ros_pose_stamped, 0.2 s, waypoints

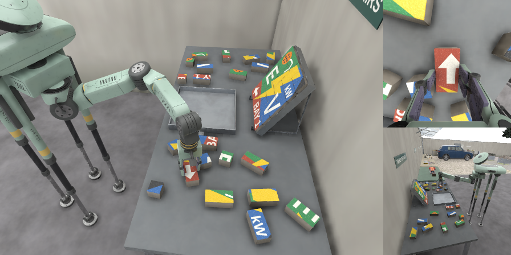R 816 65 50, 0 0 -100, -76 -65 0, 51. Base. Camera 1130 -426 858, -37 60 -71, 86 51 -2
pose: {position: {x: 0.8156, y: 0.0652, z: 0.0504}, orientation: {x: -0.910, y: 0.415, z: 0.000, w: 0.002}}
gripper: {position: 0.0507}
base: {forward: 0.0000, left: 0.0000, turn_left: 0.000}

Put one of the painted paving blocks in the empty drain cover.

pose: {position: {x: 0.8158, y: 0.0653, z: 0.0518}, orientation: {x: -0.910, y: 0.415, z: -0.001, w: 0.002}}
gripper: {position: 0.0434}
